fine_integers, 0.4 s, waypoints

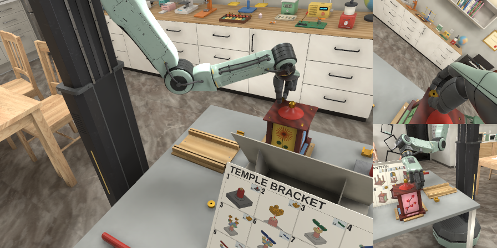R 517 357 198, 0 0 -100, -2 100 0, 17, tips 20 40 148, 30 77 150, 8 76 149, -13 51 68. Base. Camera 744 -626 824, -47 65 -60, 85 51 -11
51720,35652,19787,259,-31383,42,1741,1962,3969,14797,3049,7664,14961,815,7576,14940,-1327,5058,6788,0,0,0

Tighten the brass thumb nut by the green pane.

51563,35695,19790,-8474,-30291,93,314,2134,5208,14412,2934,6965,14750,798,6992,14736,-1325,5168,6711,2,0,5
